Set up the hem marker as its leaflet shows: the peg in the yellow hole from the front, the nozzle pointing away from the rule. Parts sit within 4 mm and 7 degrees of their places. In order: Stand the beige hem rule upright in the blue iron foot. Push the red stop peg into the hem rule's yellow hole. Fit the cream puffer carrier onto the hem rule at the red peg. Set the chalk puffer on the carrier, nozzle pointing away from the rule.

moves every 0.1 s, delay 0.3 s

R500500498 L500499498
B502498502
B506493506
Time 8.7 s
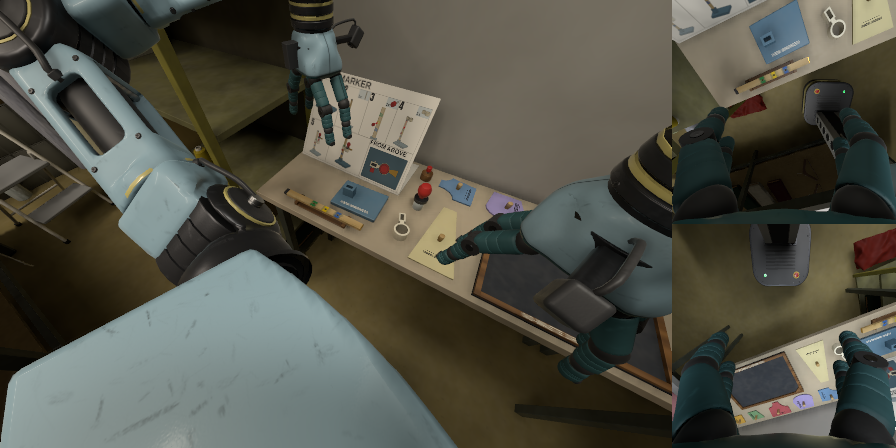C553 R543554271500600500441500581112t519434631i519566631m481566631r481434631e590514213 L489555354500600500559500419111t519566631i519434631m481434631r481566631e422519323

B512486511
B518479517
R503500498 L503499498 B524473523
B530467527
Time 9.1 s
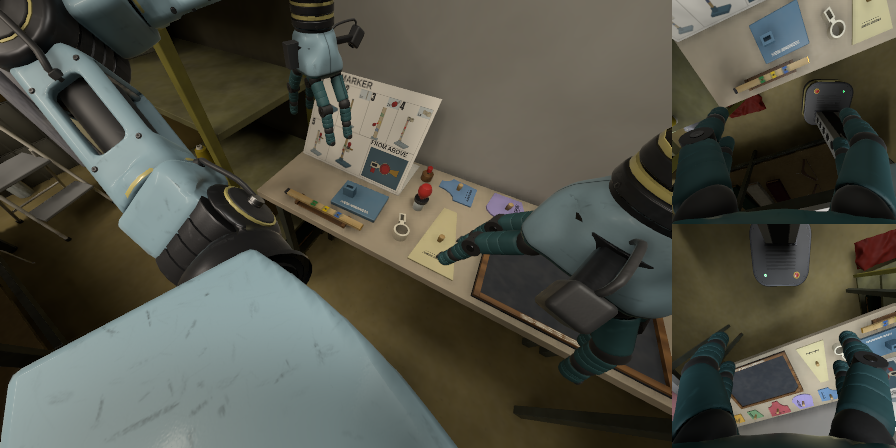C553 R543554271500600500441500581112t519434631i519566631m481566631r481434631e591514212 L490555354500600500559499419111t519566631i519434631m481434631r481566631e423519323

B534462531
B538458535
B542455539
B544452541
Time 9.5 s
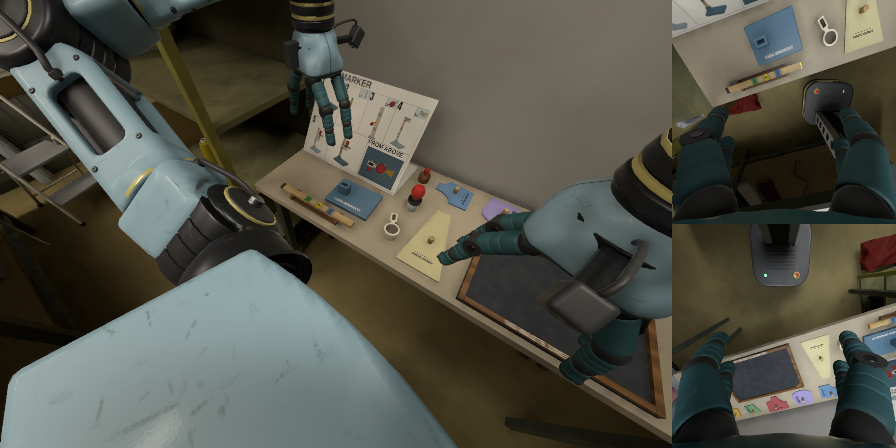C553 R543554271500600500441500581112t519434631i519566631m481566631r481434631e588514212 L490555354500600500559500419111t519566631i519434631m481434631r481566631e421519325

B546450542
B547449542
B546450543
B545451542
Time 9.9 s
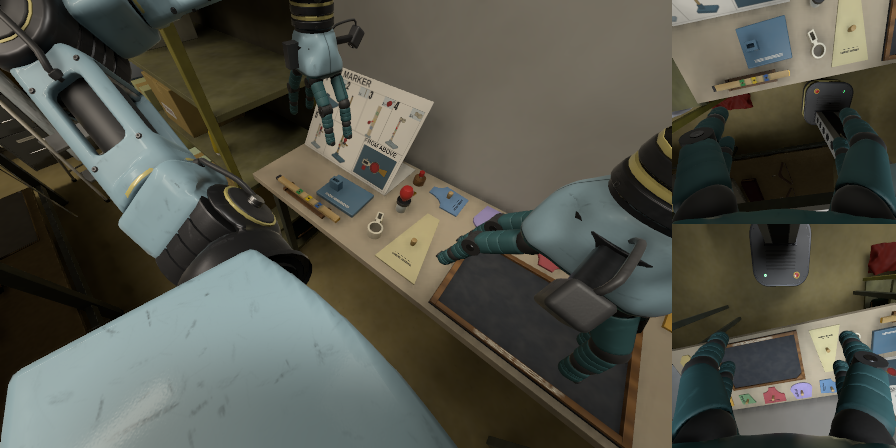C553 R543555271500600500441500581112t519434631i519566631m481566631r481434631e587514212 L489555354500600500559500419111t519566631i519434631m481434631r481566631e421519325

B543452540
B541455537
B537460534
B533464531
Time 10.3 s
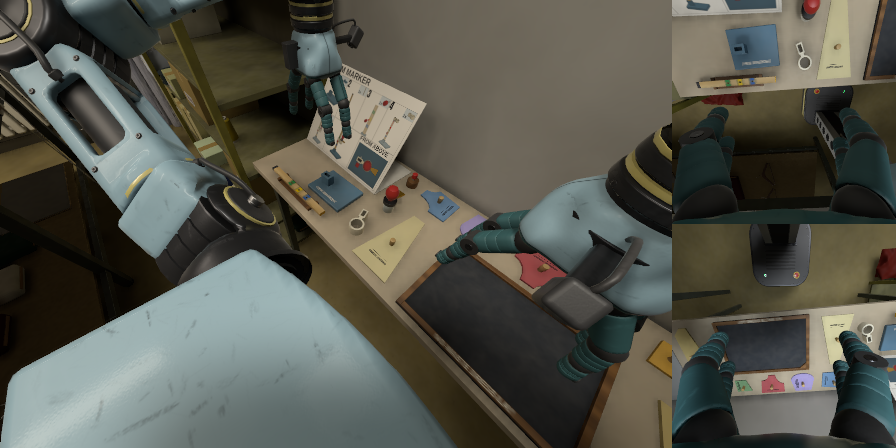C553 R543555271500600500441500581112t519434631i519566631m481566631r481434631e586514213 L489555355500600500559500419111t519566631i519434631m481434631r481566631e420519325

B528469526
B522475521
B516481515
B510488510
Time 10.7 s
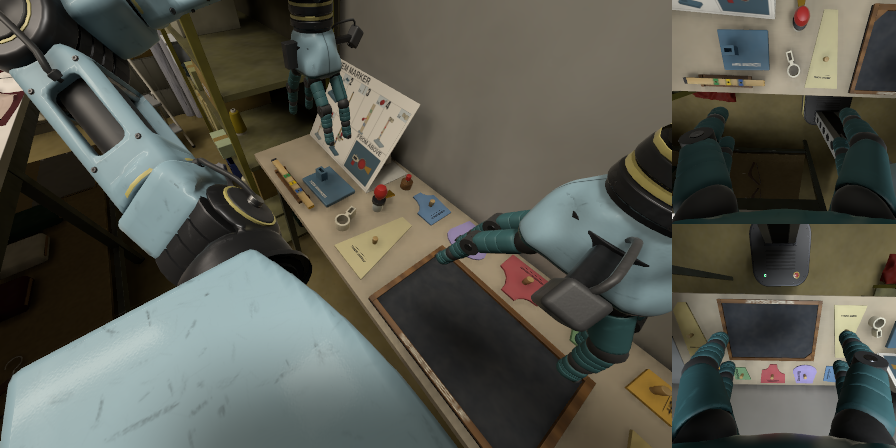C553 R542555271500600500441500581112t519434631i519566631m481566631r481434631e587514213 L489555354500600500559500419111t519566631i519434631m481434631r481566631e420519324

B505495505
hold
hold
hold
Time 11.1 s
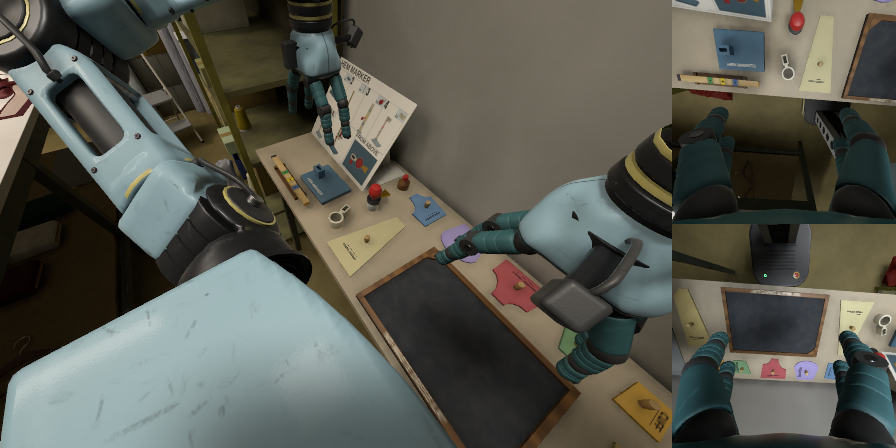C553 R542555271500600500441500581112t519434631i519566631m481566631r481434631e589514213 L489555354500600500559500419111t519566631i519434631m481434631r481566631e421519323

hold
hold
L497510505500497500500t500489500i500511500m500511500r500489500
L491523513500492500500t500488500i500512500m500512500r500488500
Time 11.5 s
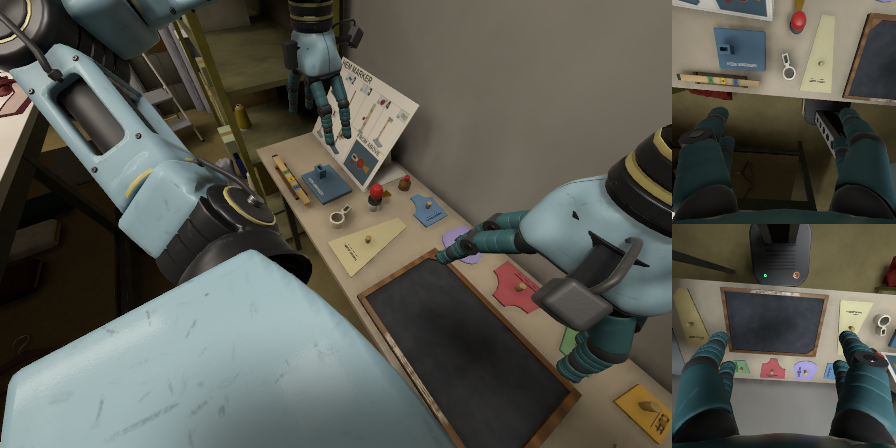C553 R543554271500600500441500581112t519434631i519566631m481566631r481434631e591514213 L489555354500600500559500419111t519566631i519434631m481434631r481566631e423519323

L486537522500482500500t500489500i500511500m500511500r500489500
L482547528501473500500t500489500i500511500m500511500r500489500
L480553531501466500500t500489500i500511500m500511500r500489500
L478555533501462500500t500489500i500511500m500511500r500489500
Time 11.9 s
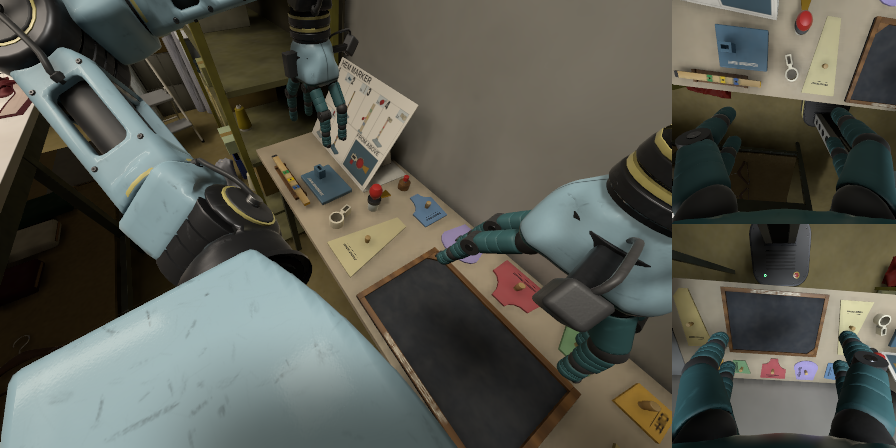C553 R543555271500600500441500581112t519434631i519566631m481566631r481434631e590514213 L487560358500600499564499423096t519556631i519443631m481443631r481557631e421520323

L477556534501460501500t500489500i500511500m500511500r500489500
L475556534501458501500t500491500i500511500m500511500r500489500
L474556535502457501500t500496500i500504500m500504500r500496500
L473556534502456500500t500497500i500504500m500504500r500496500
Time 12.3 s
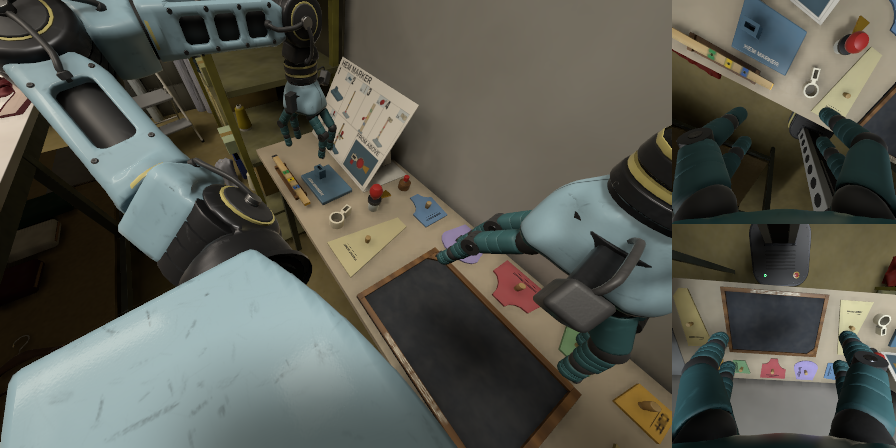C553 R543554271500600500441500581112t519434631i519566631m481566631r481434631e590514213 L480579369500600499590499456071t519543631i519455631m481455631r481545631e420521322

L473554533502456500500t500497499i500504499m500504499r500496499
L473552531502457501500t500490498i500514498m500514498r500486498
L474546528502463501500t500496499i500506499m500506499r500494499
L477540523502471501500t500502500i500499500m500499500r500501500
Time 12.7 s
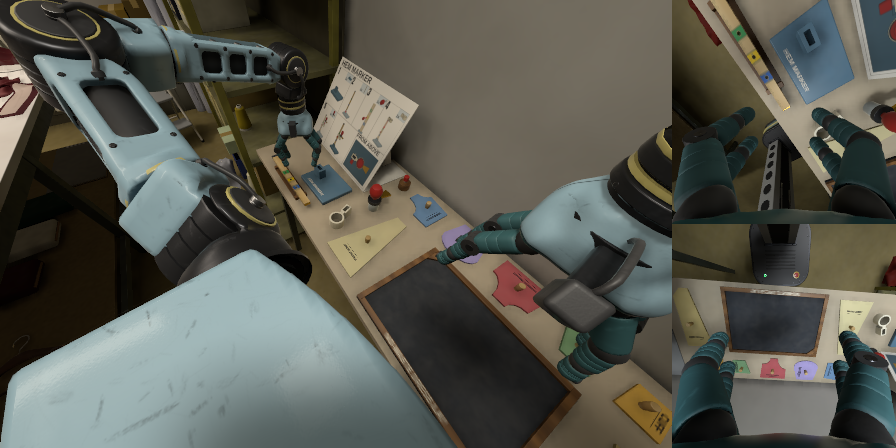C553 R543554271500600500441500581112t519434631i519566631m481566631r481434631e590514213 L471600382500600499600500508057t519536631i519462632m481462632r481538632e422524326

L483531515502482500500t500505501
L489523509
L494513504
hold
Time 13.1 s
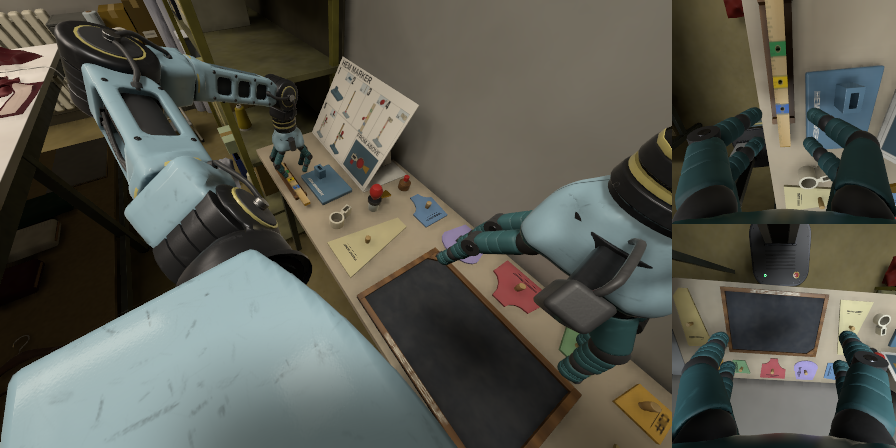C553 R543554271500600500441500581112t519434631i519566631m481566631r481434631e591514212 L462616392500600499587501548048t519533630i519468631m481468631r481532631e425530331

hold
hold
hold
hold
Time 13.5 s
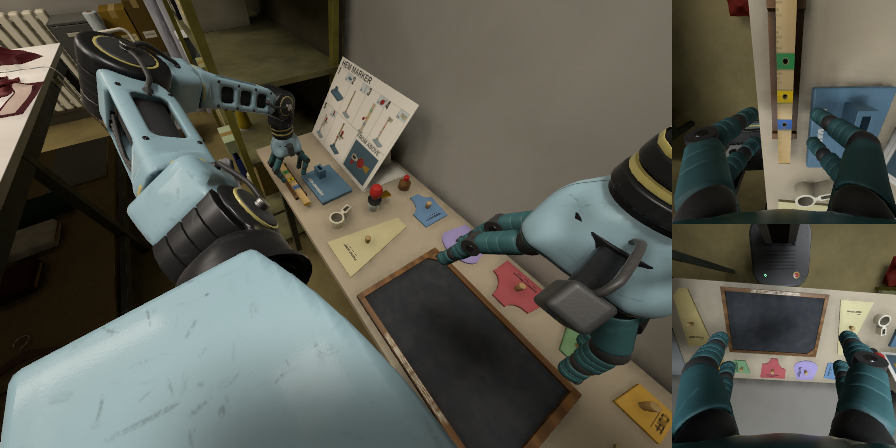C553 R543554271500600500441500581112t519434631i519566631m481566631r481434631e591514212 L460621394500600500585500552053t519535631i519466631m481466631r481534631e426533333

L500499498
L500498498
hold
L500498498
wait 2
L501510498499500500500t500495500i500505500m500505500r500495500
